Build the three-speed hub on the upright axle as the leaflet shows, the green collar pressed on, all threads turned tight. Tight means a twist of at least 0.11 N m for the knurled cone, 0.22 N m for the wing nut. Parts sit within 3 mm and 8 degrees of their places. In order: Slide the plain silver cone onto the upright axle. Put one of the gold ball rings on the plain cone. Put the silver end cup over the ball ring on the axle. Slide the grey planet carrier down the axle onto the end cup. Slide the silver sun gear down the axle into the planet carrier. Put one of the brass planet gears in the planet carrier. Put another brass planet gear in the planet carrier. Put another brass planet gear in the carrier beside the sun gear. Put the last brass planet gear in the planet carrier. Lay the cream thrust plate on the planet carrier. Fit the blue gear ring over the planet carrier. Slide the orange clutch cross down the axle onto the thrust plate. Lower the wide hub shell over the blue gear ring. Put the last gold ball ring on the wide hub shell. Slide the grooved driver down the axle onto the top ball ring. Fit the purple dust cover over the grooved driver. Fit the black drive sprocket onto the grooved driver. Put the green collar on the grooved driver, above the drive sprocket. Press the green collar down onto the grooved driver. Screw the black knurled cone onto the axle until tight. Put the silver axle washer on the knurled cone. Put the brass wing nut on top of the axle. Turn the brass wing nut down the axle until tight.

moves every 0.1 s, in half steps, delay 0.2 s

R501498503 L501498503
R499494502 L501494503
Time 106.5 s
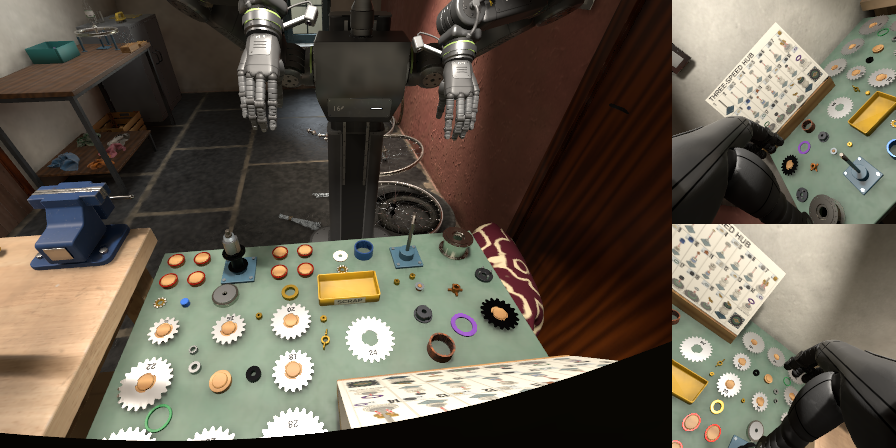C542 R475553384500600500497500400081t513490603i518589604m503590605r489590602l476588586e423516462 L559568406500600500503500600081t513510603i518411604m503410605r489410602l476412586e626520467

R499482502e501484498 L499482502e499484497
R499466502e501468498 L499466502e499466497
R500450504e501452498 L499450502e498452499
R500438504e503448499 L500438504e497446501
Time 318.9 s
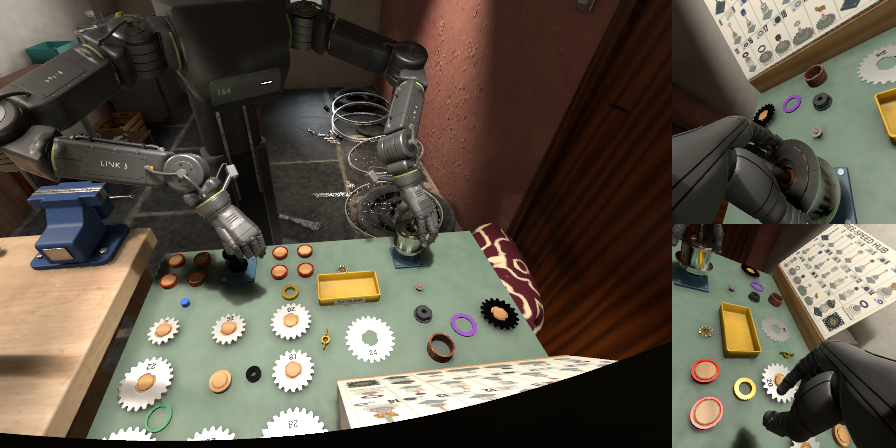C542 R459618363508599510578500438010t513523605i513555605m505537562r491534555l482533550e363556370 L546627386497600499440499580081t513511603i517412605m504411606r489410602l477413586e549558477

Li500499500
Li500501500
hold
hold
hold
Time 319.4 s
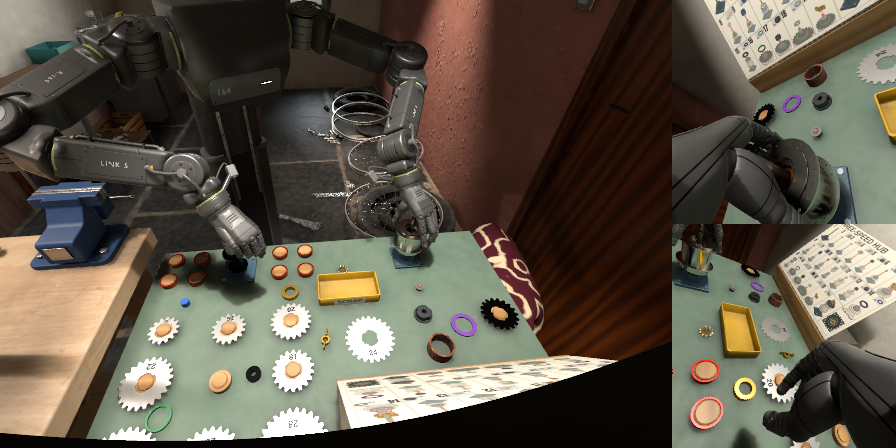C542 R459618363508599510578500438010t513523605i513555605m505537562r491534555l482533550e363556370 L546627387497600499440499580081t513511603i517411604m504411606r489410602l477414587e549558477

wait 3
L499490502
L499476502
L499458502499498502500
L499438502498494503500
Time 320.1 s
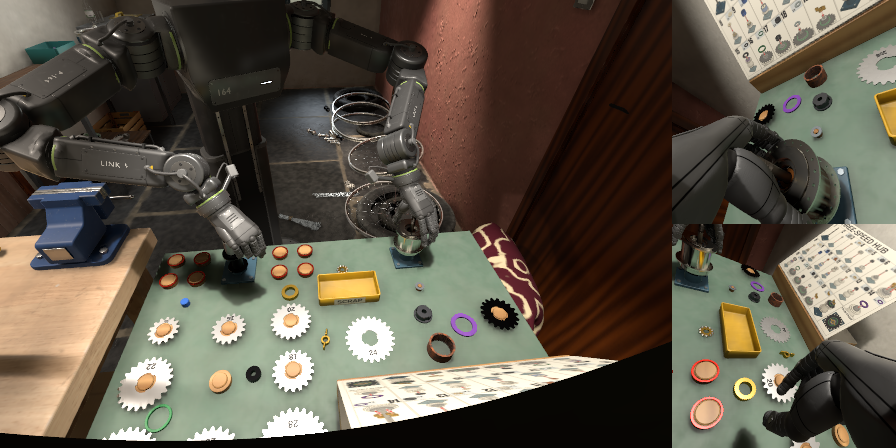C542 R459618363508599510578500438010t513523605i513555605m505537562r491534555l482533550e363556370 L546626386497600498440499580081t513511603i517411604m504411606r489410602l477414587e549557477

L497424501498490503500
L491418499495486504500
L489430498495486504500
L493458500
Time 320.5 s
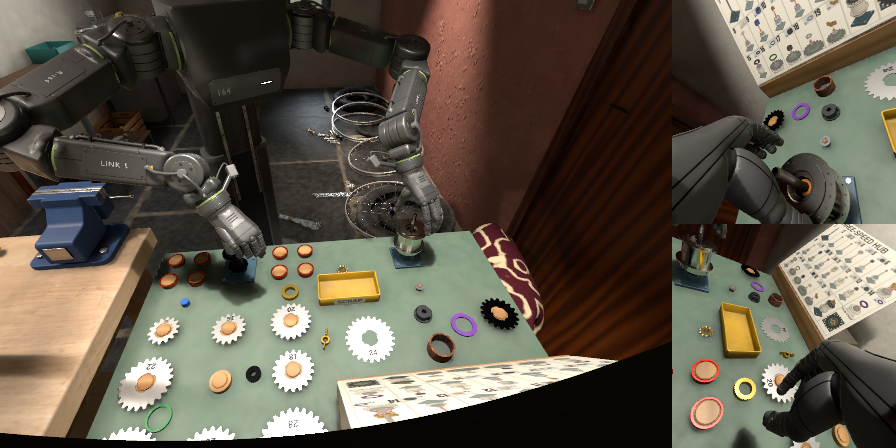C542 R459618363508599510578500438010t513523605i513555605m505537562r491534555l482533550e363556370 L546616386495600497437499578081t513511603i517411604m504411606r489410602l477414587e550554478

hold
hold
hold
hold
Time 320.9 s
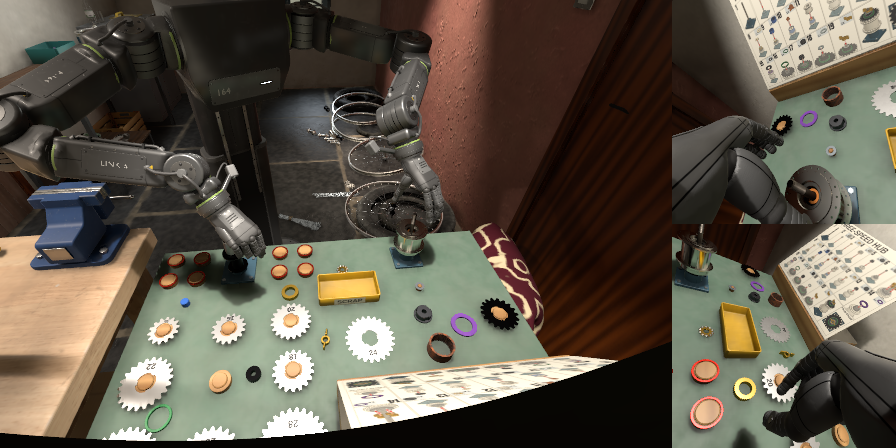C542 R459618363508599510578500438010t513523605i513555605m505537562r491534555l482533550e363556370 L545609386494600495433499575081t513511603i517411604m504411606r489410602l477414587e551551479

hold
hold
L498500503
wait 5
Lm500501500
Li498500500m500516498r500507501l499500500
Li497500500m500541485r500534496l501519505
Li496500500m501546469r502554473l504544496
Li497500500m502534464r502546458l506551473
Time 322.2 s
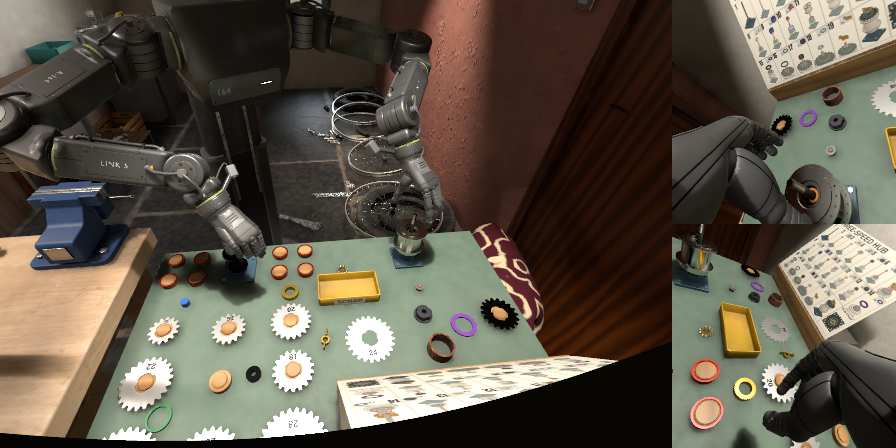C542 R459618363508599510578500438010t513523605i513555605m505537562r491534555l482533550e363556370 L545609386494600495433499575081t513511603i516411604m504421605r489415603l477415587e551551479

Lm501514474r502521459l504532459
hold
Lm500501494l500499488
Lt500499500i500501500m500500496l500499496
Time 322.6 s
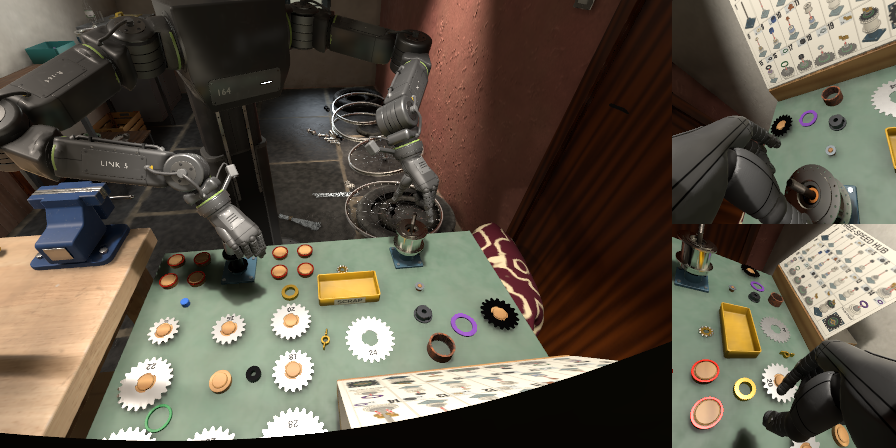C542 R459618363508599510578500438010t513523605i513555605m505537562r491534555l482533550e363556370 L545609386494600495433499575061t513511603i513411604m505464566r491467558l482468554e551551479

L490502501t500494501i500506501r500500499e498496492
L476508498t500491500i500510498
L457518494499498502500t500488495i500514490
L441530491499492502500t500486488i500513487
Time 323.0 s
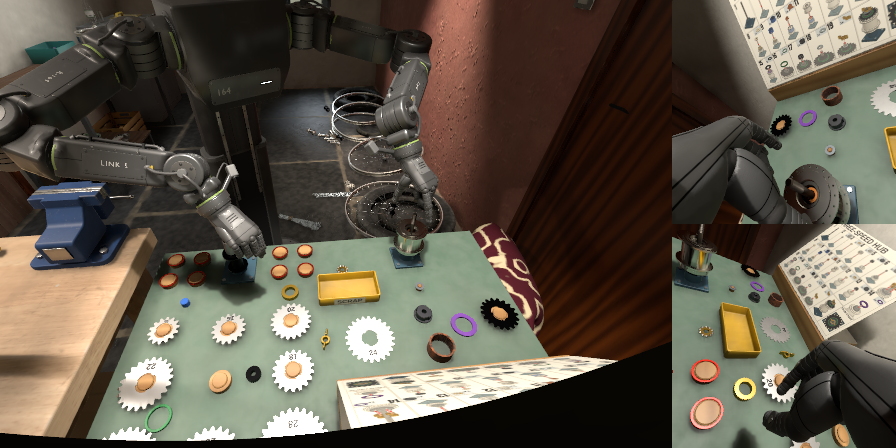C542 R459618363508599510578500438010t513523605i513555605m505537562r491534555l482533550e363556370 L544609386494600495433499575055t513507604i513415605m505464562r491466556l482467550e551551479

L430542489495486504500t500489488i500510490
L423550490493478505500t501490491i500503495
L420558491491474508500t500497496i500503499
L420562491489472507500t500498499i500503500e465552457
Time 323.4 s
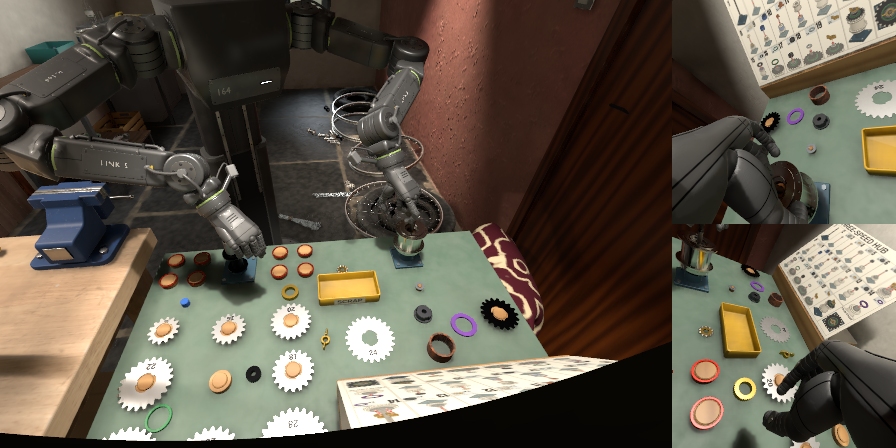C542 R459618363508599510578500438010t513523605i513555605m505537562r491534555l482533550e363556371 L534615384492600494429499571031t513491593i513432592m505463562r491467555l482467550e549554474

L421566489489470507500t500497500i500502500e459554455
L423566490489470507500t500490498i501507498m500500498r500499498l501500499e453558457
L425566489489470507500t500497499i500504499m501500500r500499500l501500500e448560458
L432564490490472506500t500492498i501510497m500500498r500500498l500500498e447558464
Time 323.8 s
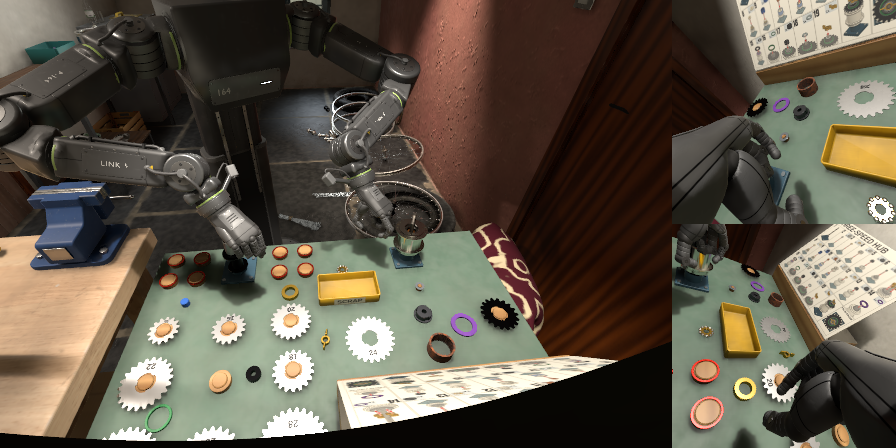C542 R459618363508599510578500438010t513523605i513555605m505537562r491534555l482533550e363556371 L518628381489598485417500556023t513485590i513436591m505463562r491466555l482467550e541566465

L442556492491476504500t500504501i499497501m500500501r500500501l500500501e451550469
L456546496492482502500e459540479
L473532498495488501500i499494502l500500501
L487516499
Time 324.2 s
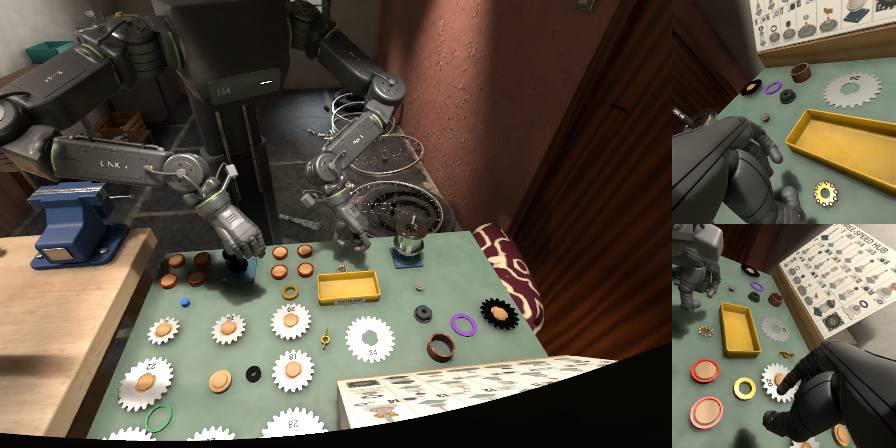C542 R458618363508599510578500438010t513523605i513555605m505537562r491534555l482533550e363556371 L509637380489597479410499544018t513482590i514439590m505464561r492466555l482467549e534573461

hold
hold
hold
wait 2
L503498502
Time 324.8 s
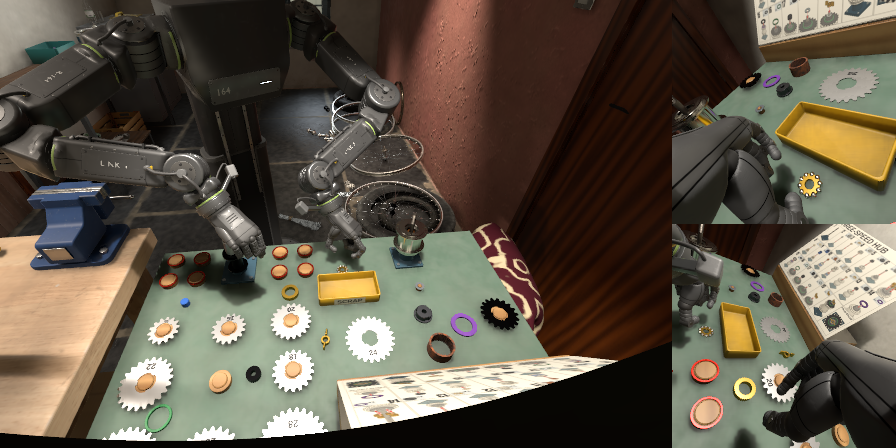C542 R458618363508599510578500438010t513523605i513555605m505537562r491534555l482533550e363556371 L506640379490597477408500540024t513486591i513436592m505463562r491466555l482467550e530577459

hold
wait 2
L499500502
L497508501500494500500
L497520498500488500500
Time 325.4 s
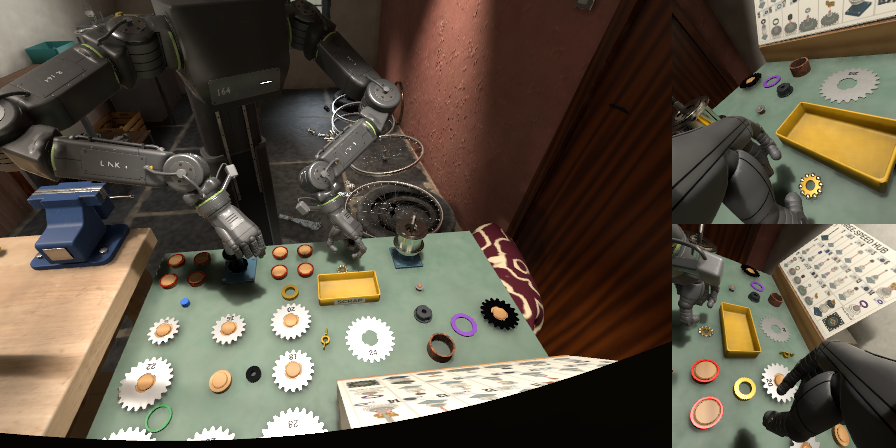C542 R458618363508599510578500438010t513523605i513555605m505537562r491534555l482533550e363556371 L506640379490597477408500540024t513486591i513436592m505463562r491466555l482467550e530577459

L496530495498482499500
L495538493498480499500
L496538491498484499500
L497536494500490500500
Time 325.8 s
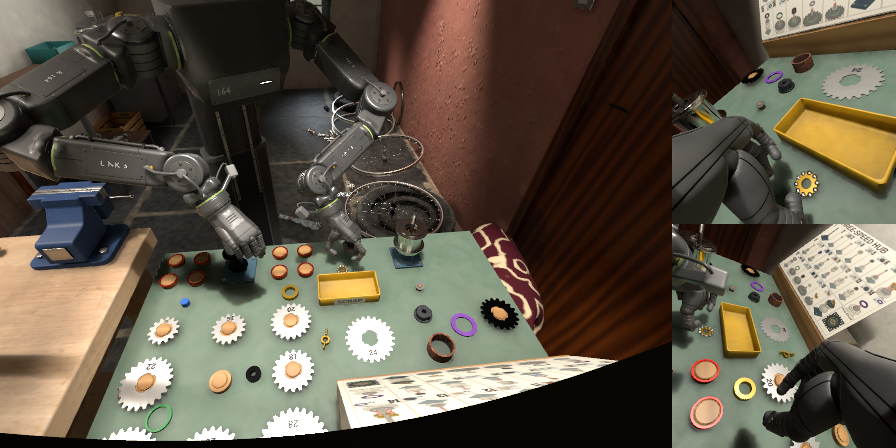C542 R458618363508599510578500438010t513523605i513555605m505537562r491534555l482533550e363556371 L506644378491597476406500533024t513486591i513436592m505463562r491466555l482467550e526580457

L499530495
L499524497
L498514499
hold
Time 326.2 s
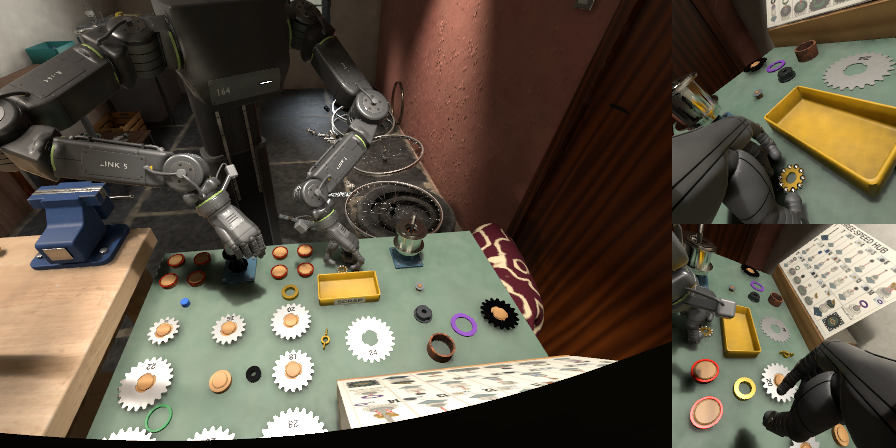C542 R458618363508599510578500438010t513523605i513555605m505537562r491534555l482533550e363556371 L505650376493597475404500528024t513486591i513436592m505463562r491466555l482467550e522582456

L499502502
Lt500498500i500503500
Lt501496500i501505500
hold
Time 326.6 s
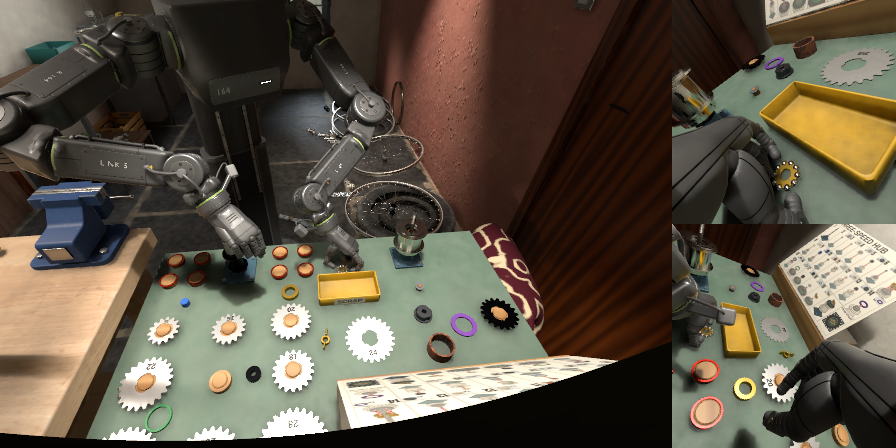C542 R458618363508599510578500438010t513523605i513555605m505537562r491534555l482533550e363556370 L505651376493597475404500527023t513486590i513436591m505463562r492466555l482467550e521583456

Lt501497500i501505500
Li500505500
Lt500498500i500505500
Lt500500501i499500500
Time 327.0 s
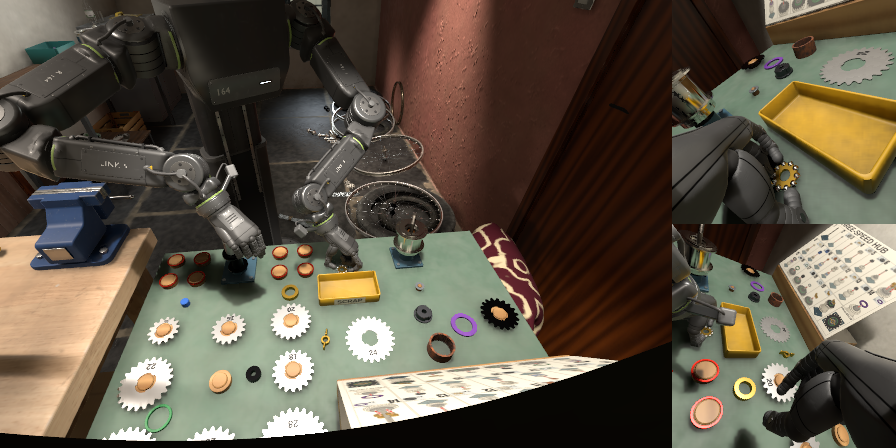C542 R458618363508599510578500438010t513523605i513555605m505537562r491534555l482533550e363556370 L505652376493597475404500528017t514482590i514441591m505463562r491466555l482467550e521583455

Lt499498500i500502499m500500499r500500499
Lt500497500i501503499m500500497r500500497l501500498
Lt500497499
Lt500496499i501505499m500500497l501500498
Lm500500497r500500498l500500498
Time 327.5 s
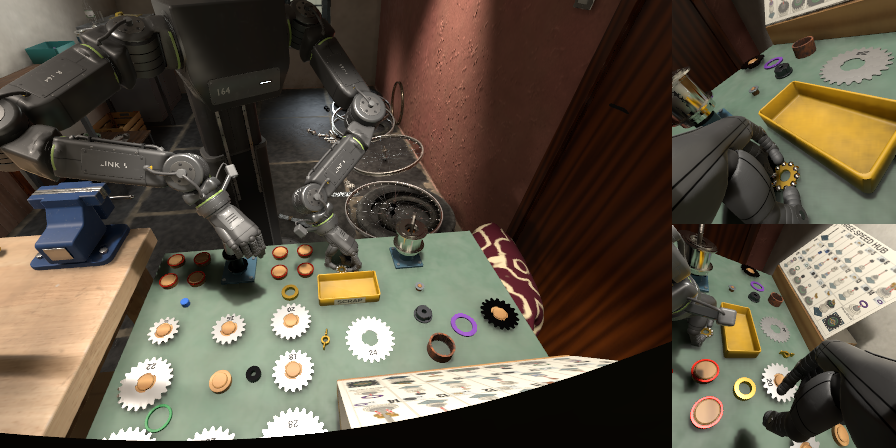C542 R458618363508599510578500438010t513523605i513555605m505537562r491534555l482533550e363556370 L505652376493597475404500528015t514481590i515443591m505463560r492466553l482467549e521583455

Lr500500498l500500498
Lm500500497r500500498l500500498
hold
L503496502m500500498r500499498l500499498
L503488502e506490497
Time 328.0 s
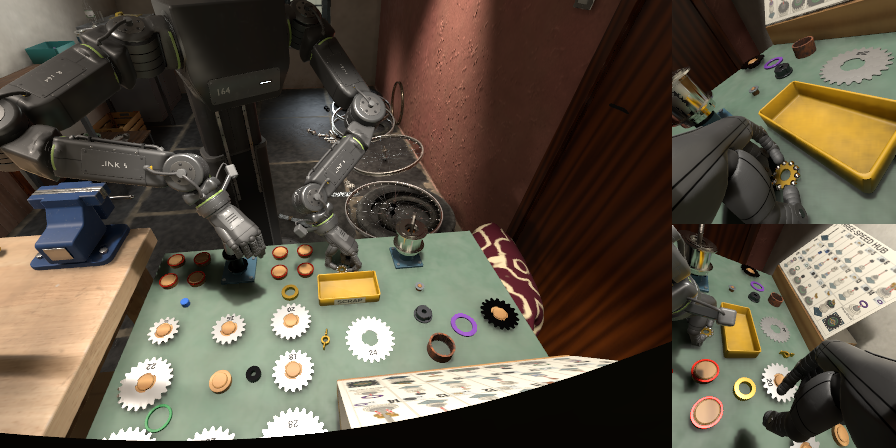C542 R458618363508599510578500438010t513523605i513555605m505537562r491534555l482533550e363556370 L505652376493597475404500528014t514480590i515443591m505463556r492466551l482467546e521583455

L502472504500502500500e515484497
L502456504500506500500t500499499i500504499m500499500r500499499e523476500
L509434505499510502500m500500501r500499500e538464506
L521408508500516500500r500500501l500500501e557432505
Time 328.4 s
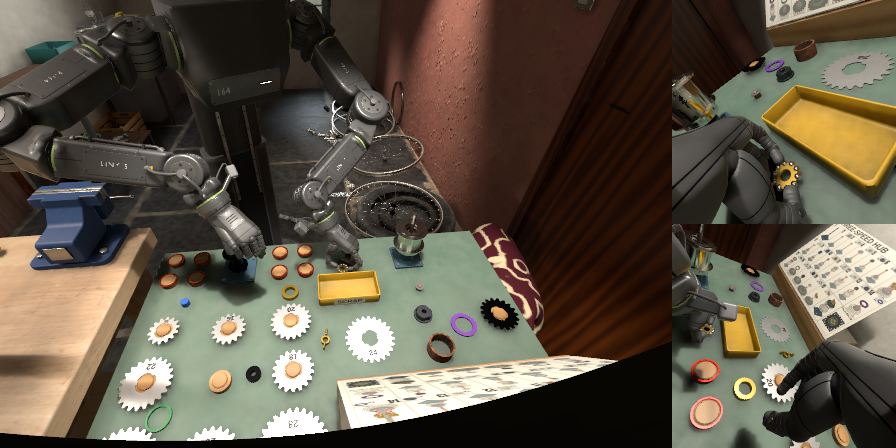C542 R459619363508599510578500438010t513523605i513555605m505537562r491534555l482533550e363556370 L505648376493597475404500529014t514480591i514443592m505463555r492465549l482466544e523581455

L540394511500520500500m500500502e574398508
L562390517500522500500e581378519
L583398525500524500500r500500501e580386542
L596408530502524501500i501505498e574406564
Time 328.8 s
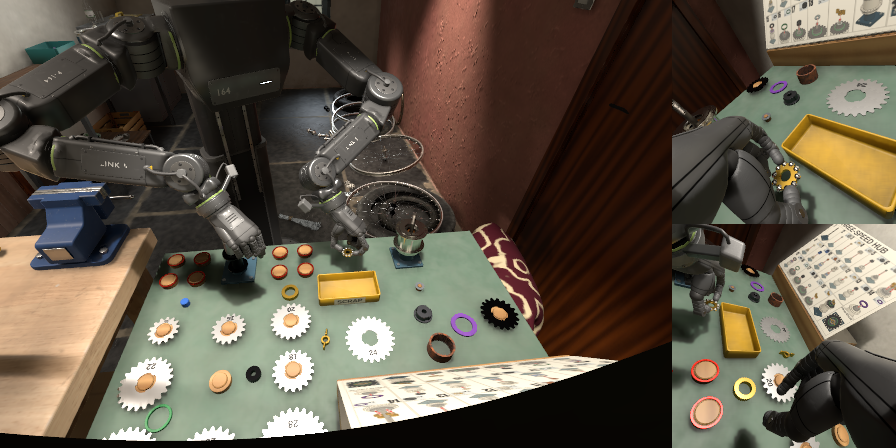C542 R458618363508599510578500438010t513523605i513555605m505537562r491534555l482533550e363556371 L510634377491597476407500537015t514480590i514443592m505463556r492465550l482466545e531572456

L605418533502524501500t500498499m500500499r500500499
L613424533500524500500t500497499i501506498l501500499
L611436532500522500500m500500498
L605448531500520500500r500499499l500500499
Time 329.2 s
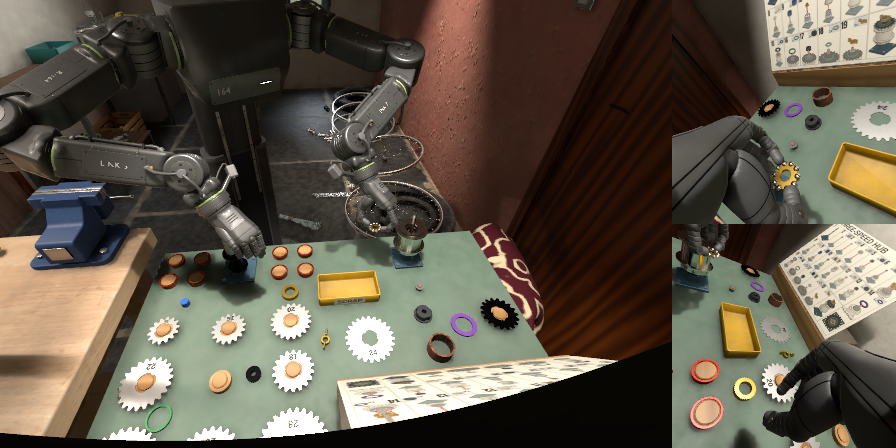C542 R459618363508599510578500438010t513523605i513555605m505537562r491534555l482533550e363556371 L526618381487597478414500550015t514480591i514443592m505463556r492465550l482466545e544554466

L587468525500516500500i501505498
L563490518500512500500
L537504512500508500500t499498499i500504499
L518506506t499499499i500503499m500500501r500501501l501500501
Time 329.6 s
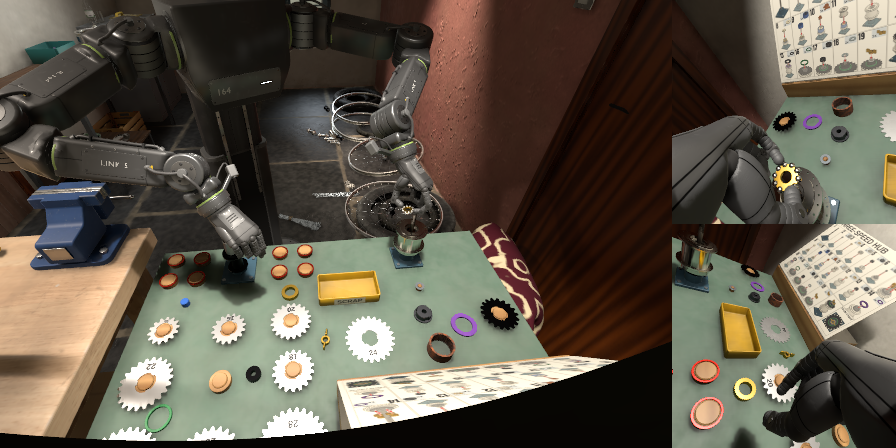C542 R459618363508599510578500438010t513523605i513555605m505537562r491534555l482533550e363556371 L544610386484597479420500560015t514480591i514443592m505463555r492464549l482466544e551548479

L505502503m500500502
L501500503r500501502
Ll500500501
hold
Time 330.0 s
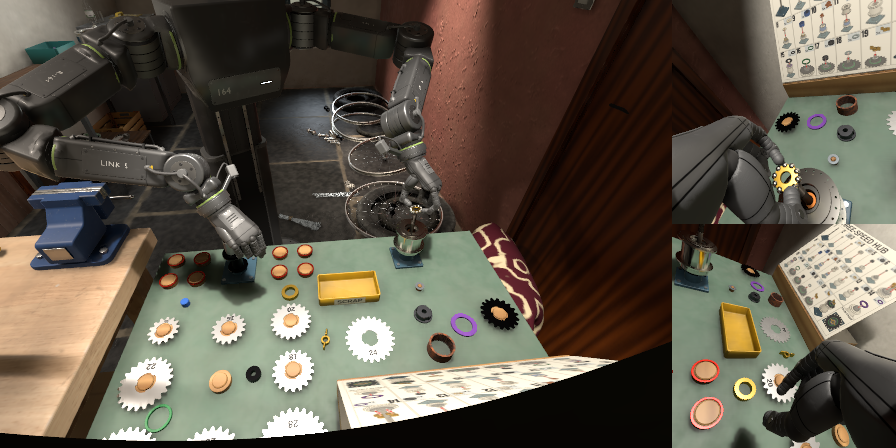C542 R459618363508599510578500438010t513523605i513555605m505537562r491534555l482533550e363556371 L547611386484597480422500562015t514480591i514443592m505463557r492465550l482466545e552548482

hold
hold
hold
L497498501
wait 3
L499502502
L497504501
L497506501
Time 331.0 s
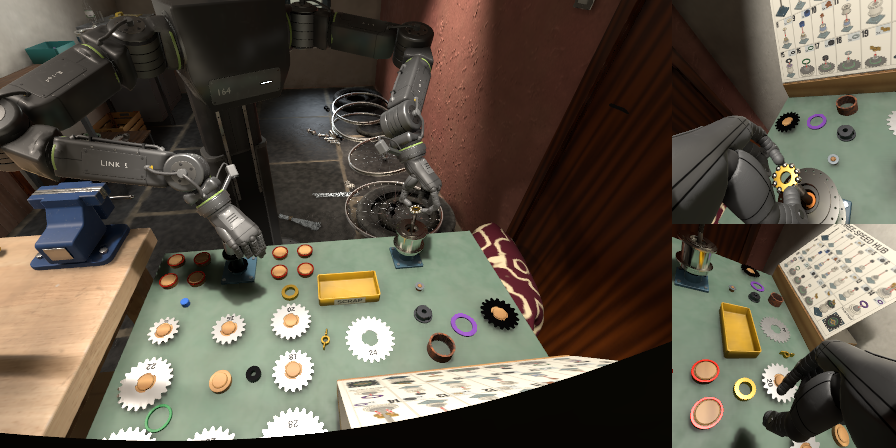C542 R459618363508599510578500438010t513523605i513555605m505537562r491534555l482533550e363556371 L547611386484597480422500562015t514480591i514443592m505463557r492465551l482466546e552548482

L499508502
L499512502
L499514502
L499518502
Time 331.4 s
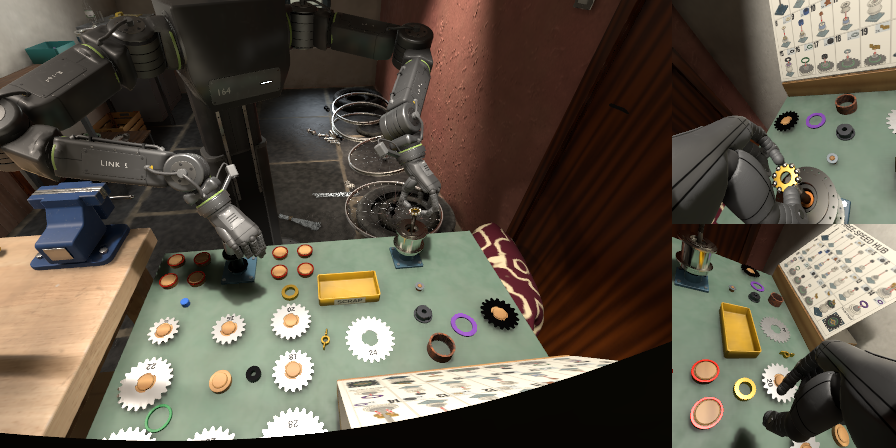C542 R459618363508599510578500438010t513523605i513555605m505537562r491534555l482533550e363556371 L547612386484597480422500562015t514480591i514443592m505463557r492465551l482466546e552548481

L498524503
L498538503
L498550503
L498550503
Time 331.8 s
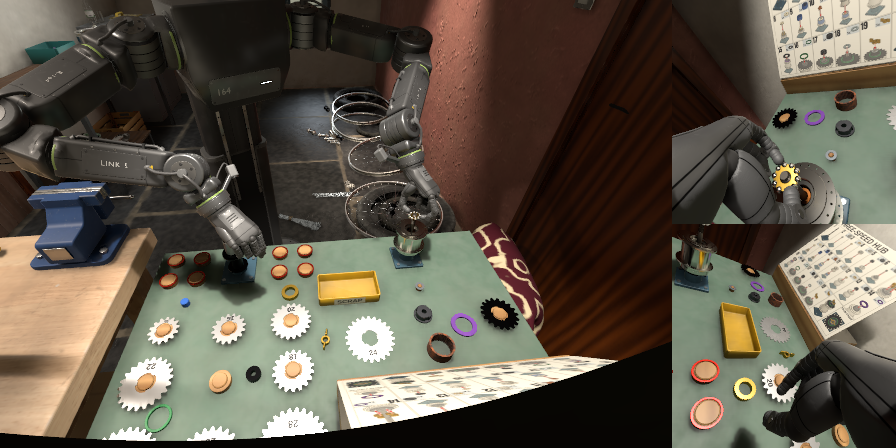C542 R459618363508599510578500438010t513523605i513555605m505537562r491534555l482533550e363556371 L547616386484597480422500562015t514480591i514443592m505463557r492465551l482466546e552550481

L498540503t500498499
Lr500500499
L498510503t500497499i501505499m500500499l500500499
Lt500498499
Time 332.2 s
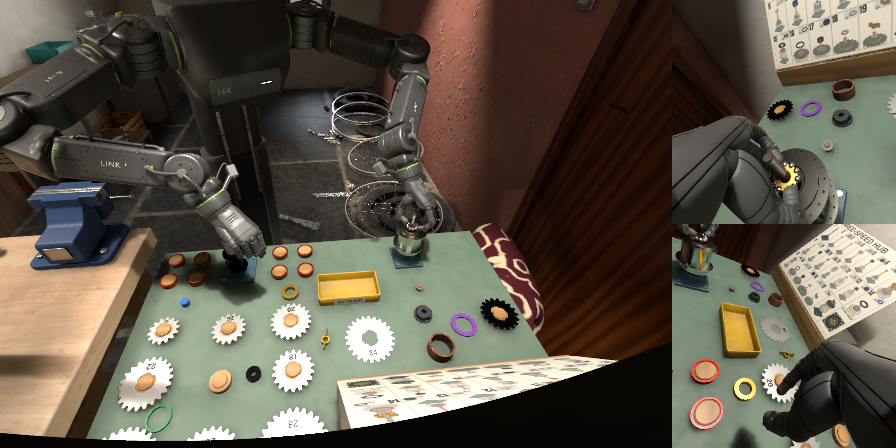C542 R459618363508599510578500438010t513523605i513555605m505537562r491534555l482533550e363556370 L547624386484597480422500562015t514480591i514443592m505463557r492465551l482466546e550555480

Lt500499499i501504499
hold
L499498502m500500501r500500501l500500501
R499498502501500498500 Li500502499
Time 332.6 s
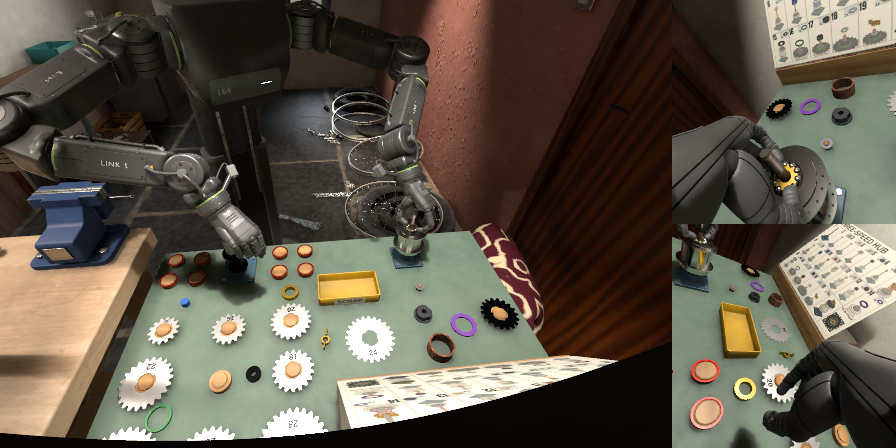C542 R459618363508599510578500438010t513523605i513555605m505537562r491534555l482533550e363556371 L547625386484597480422500562014t514480590i515442592m505463556r492465550l482466545e550556480

R497498501505500496500 Lt500500501i499500500m500500499r500500499l500500499
R496498500508500493500 L498490503t500501500i500499500m500500499r500500499l500500499e501492498
R496498500511500493500 L500478504t500502500i500498500e503484502
R496498502508500493500 L499462509500502500500t500503500i500498500e508472507
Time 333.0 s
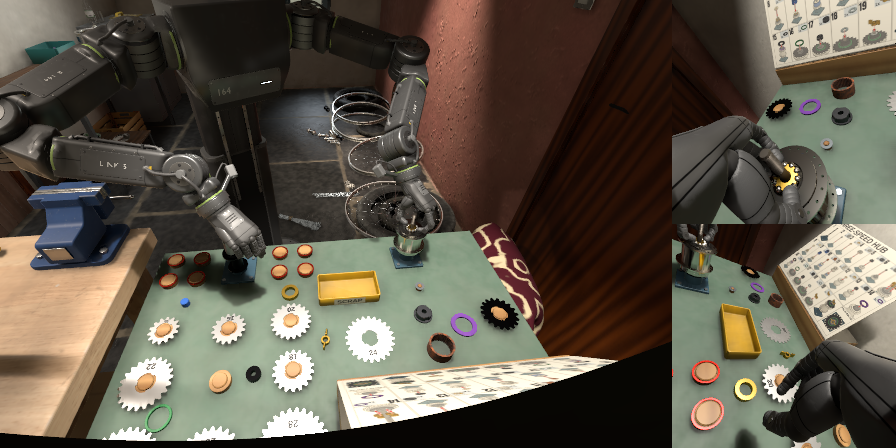C542 R458618363509599511578500438010t513523605i513555605m505537562r491534555l482533550e363556371 L547625386484597480422500562015t514480591i514442592m505463556r492465550l482466545e550556480

R497498501505500496500 L497446512t499505500i499495500m500500502r500500501l500500501e510470515
R499500502 L488440516501508498500t499505500i499494500m500500504r500501504e511468518
L472438516504516498500m500500505l500500501
L448450514505524496500i500498499m500500504r500500504l500500501
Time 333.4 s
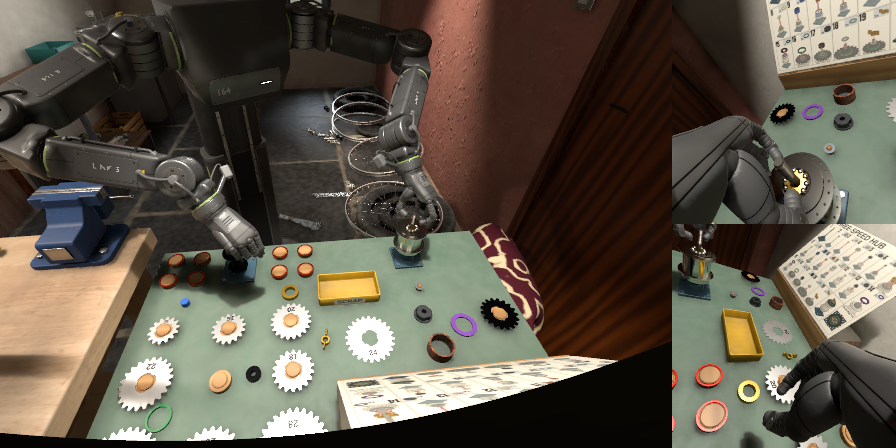C542 R458618363513598516578500438010t513523605i513555605m505537562r491534555l482533550e361555371 L546617388484597480423500563022t513485591i513437592m505463557r492466551l481466545e552550482

R499498502 L421468512508530493500m500500503r500500502l501502503
L399492511509534492500
L383512506508538491500r500500501e491502467
L375530504508542491500l500500501e484510452
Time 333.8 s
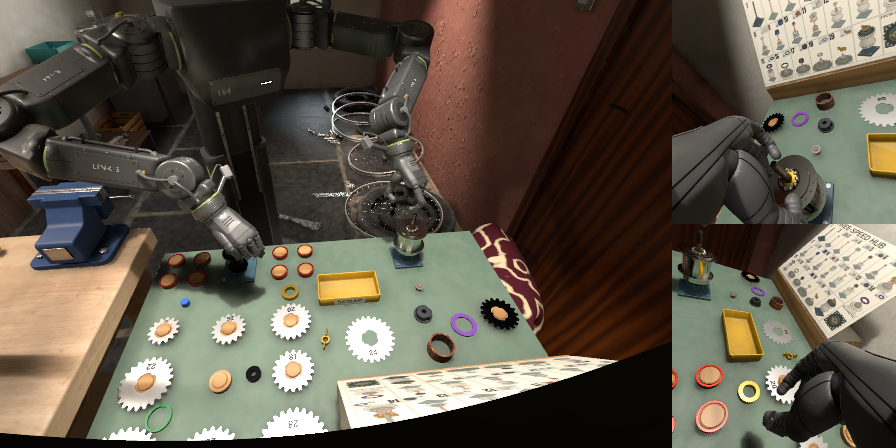C542 R458618363513598516578500438010t513523605i513555605m505537562r491534555l482533550e361555371 L537611390485598485432500573025t513486591i513435591m505463562r492466554l482467548e553547483

L374542501509544489500e479518444
L377550500507544488500l500500501e473526438
L379558501505544487500e468532435
L385564503505542487500l500499501
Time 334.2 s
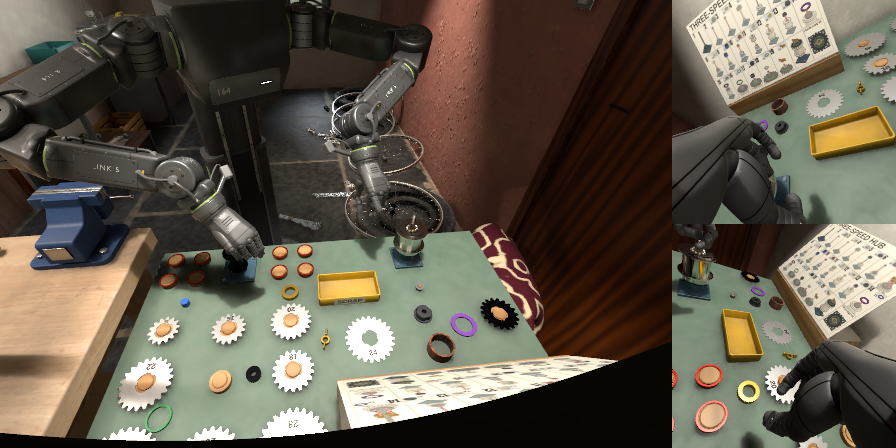C542 R458618363513598516578500438010t513523605i513555605m505537562r491534555l482533550e361555371 L513617391490599495455500589025t513486591i513435591m505463562r492466555l482468549e549550473

L391570501504542489500
L407568501504538489500
L425560503501532491500
L450542503500522493500
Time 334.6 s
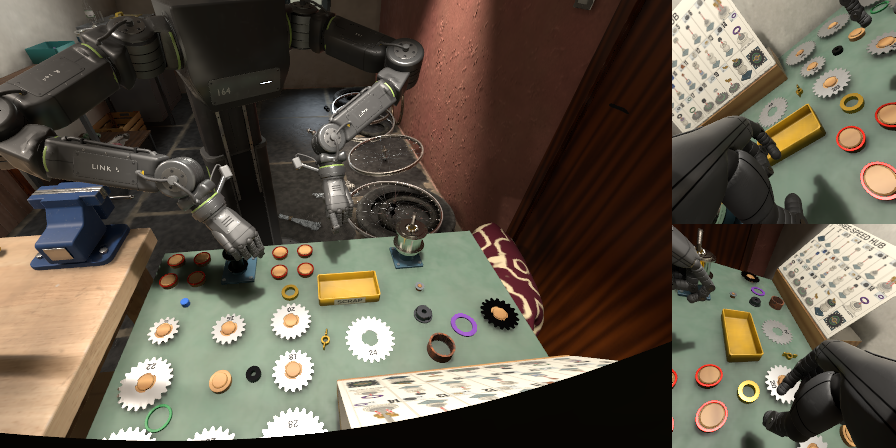C542 R458618363513598516578500438010t513523605i513555605m505537562r491534555l482533550e361555371 L494629391497600499479500598025t513486591i513435591m505463562r492466555l482467550e542557463

L473522503499512497500
hold
hold
hold
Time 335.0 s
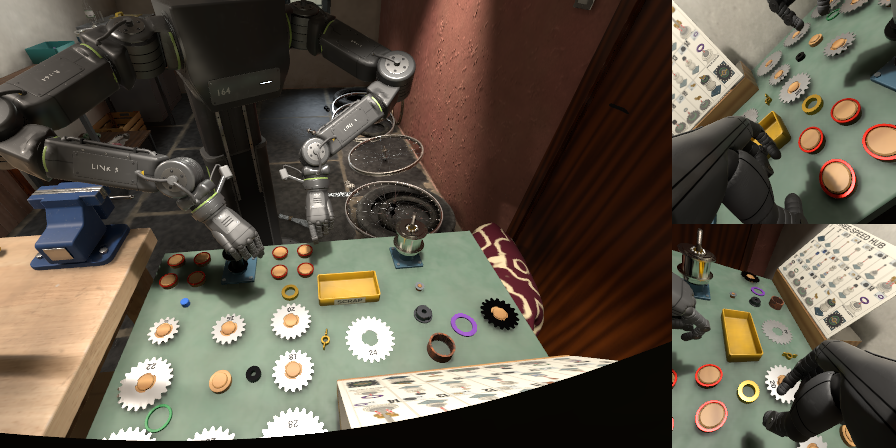C542 R458618363513598516578500438010t513523605i513555605m505537562r491534555l482533550e361555371 L488635391500600500489500599025t513486591i513435591m505463562r492466555l482467550e539560459

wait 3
L503498502
hold
hold
L501500503
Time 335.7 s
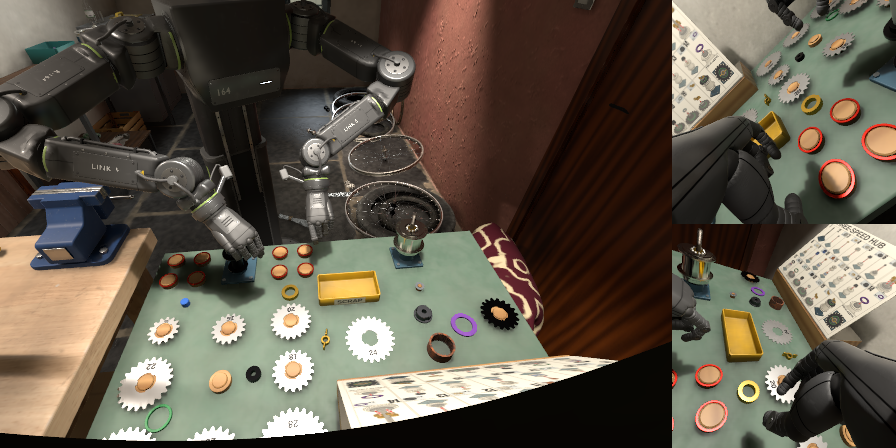C542 R458618363513598516578500438010t513523605i513555605m505537562r491534555l482533550e361555371 L488635391500600500489500599025t513486591i513435591m505463562r492466555l482467550e539560459

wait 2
B502501500
B508502500
B516504500
B525507500
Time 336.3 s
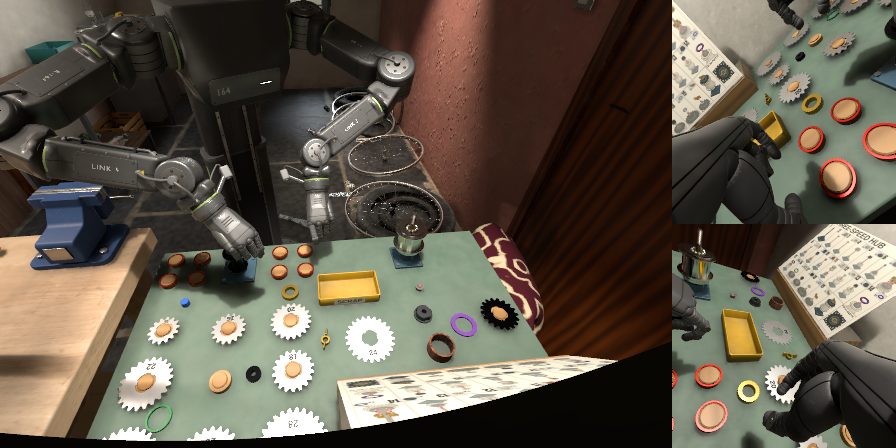C542 R458618362513598516578500438010t513523605i513555605m505537562r491534555l482533550e362555370 L489635391500600500489500599025t513486591i513435591m505463562r492466555l482467550e540561459

B532509500
B539511500
B545513499
B549514499
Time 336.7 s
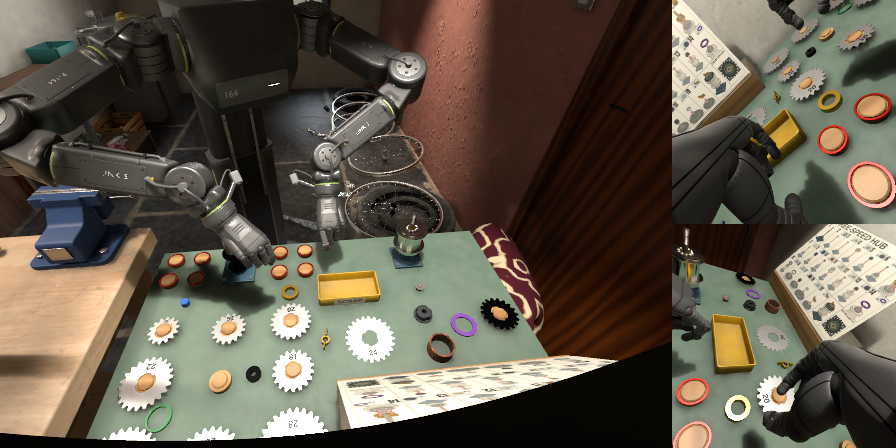C542 R466618356513598516578500438010t513523605i513555605m505537562r491534555l482533550e370555365 L497635384500600500489500599025t513486591i513435591m505463562r492466555l482467550e548561453

B551514500
B553515500
B554515500
B553515500
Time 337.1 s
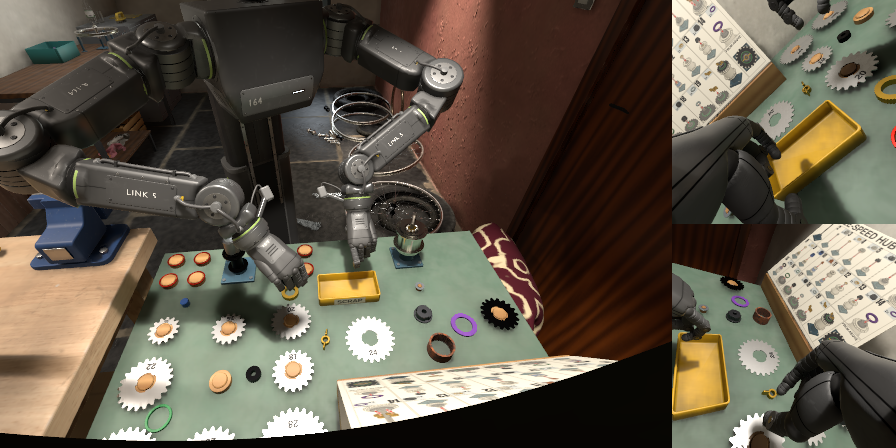C542 R486618341513598516578500438010t513523605i513555605m505537562r491534555l482533550e392555348 L517635369500600500489500599025t513486591i513435591m505463562r492466555l482467550e570561436

B551514500
B547513499
B542512499
B536510500
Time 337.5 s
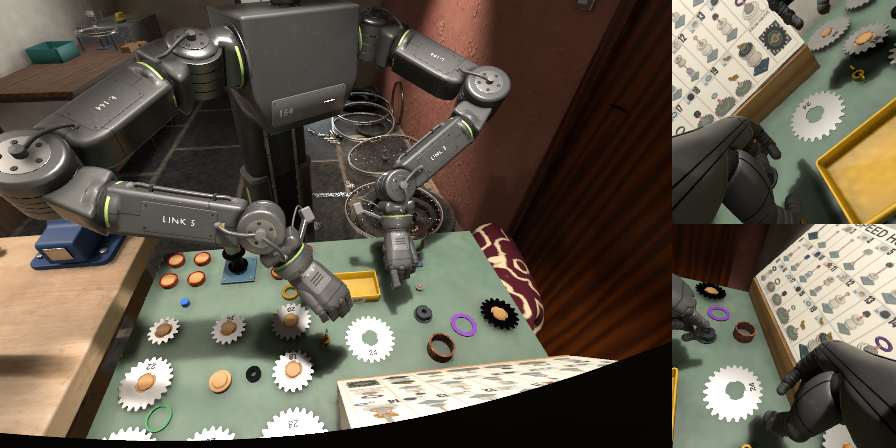C542 R503618327513598516578500438010t513523605i513555605m505537562r491534555l482533550e406555336 L534635356500600500489500599025t513486591i513435591m505463562r492466555l482467550e584561424

B529508500
B521506500
B512503500
B504501500
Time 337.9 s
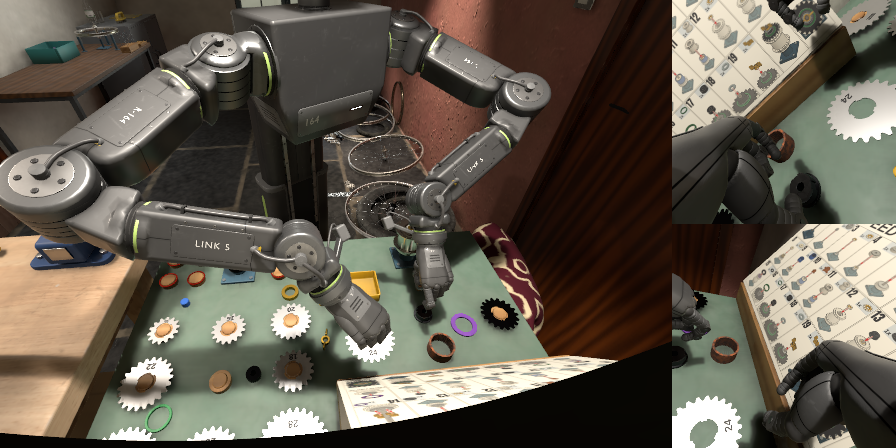C542 R517618316513598516578500438010t513523605i513555605m505537562r491534555l482533550e421555325 L548635344500600500489500599025t513486591i513435591m505463562r492466555l482467550e599561413

hold
hold
hold
hold
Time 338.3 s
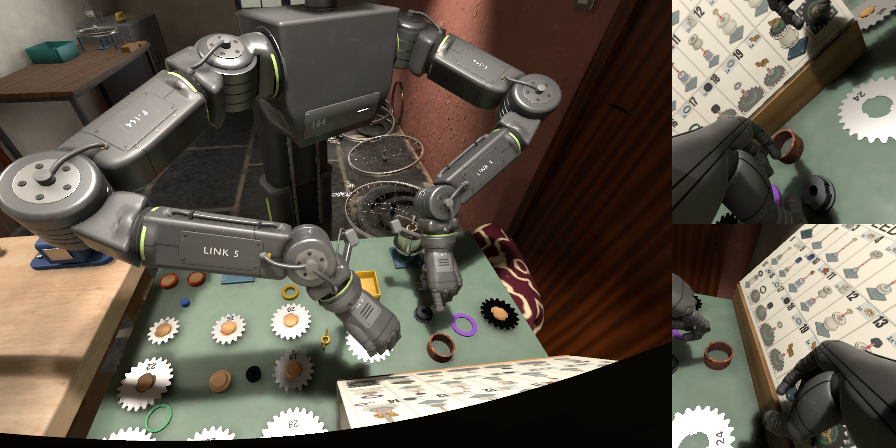C542 R518618315513598516578500438010t513523605i513555605m505537562r491534555l482533550e421555324 L549635344500600500489500599025t513486591i513435591m505463562r492466555l482467550e600561412

hold
Lt501502504i500497505m500500505
Lt501508511i501489512m499496521
Lt501517513i502481512m499477537
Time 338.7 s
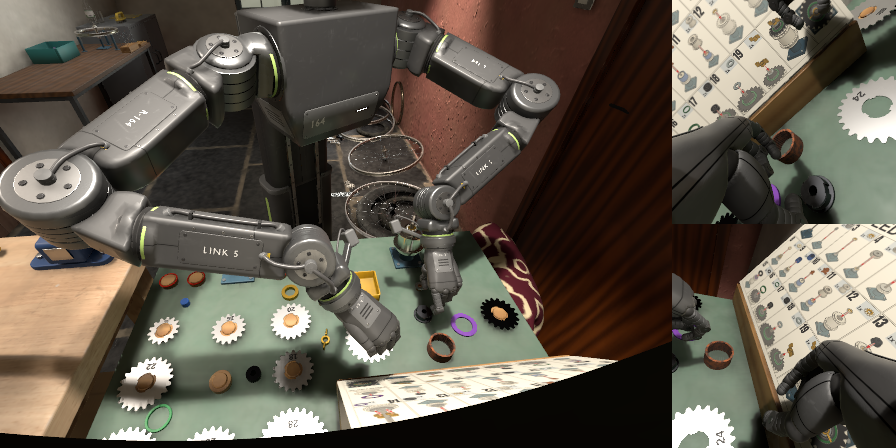C542 R519618315513598516578500438010t513523605i513555605m505537562r491534555l482533550e422555324 L549635343500600500489500599025t513486591i513435591m505463562r492466555l482467550e600561412

Lt501521508i505484507m501457536
Lt500516502i505490501m502452521
Lt499508499i502496500m500470505
Li502497500m500485500
